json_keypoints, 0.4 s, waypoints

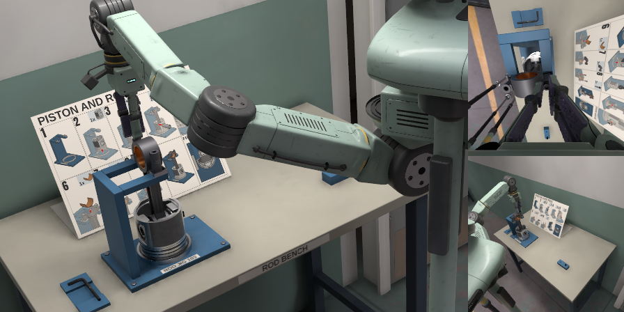R 759 123 1053, 0 0 -100, 86 -51 0, 10. Base. Camera -239 1142 1711, 53 -71 -47, -83 -54 -11
{"arm": {"points": [758.7, 122.7, 1172.9, 746.0, 130.6, 1052.9, 771.5, 115.4, 1052.9]}, "base": [0.0, 0.0, 0.000]}

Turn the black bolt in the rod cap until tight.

{"arm": {"points": [759.3, 123.9, 1172.8, 758.5, 133.3, 1052.7, 759.7, 113.3, 1052.8]}, "base": [0.0, -0.2, 0.000]}
